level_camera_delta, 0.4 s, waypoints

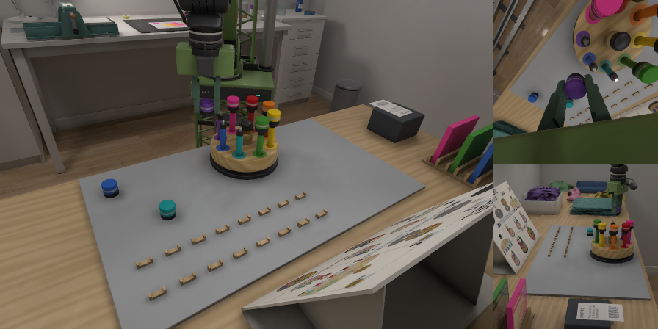R -72 282 606, 0 100 0, 100 0 6, 30. Base. Camera 442, 3 57 82, 100 -6 0

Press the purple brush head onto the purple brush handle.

R525474548500500500471 B500500500
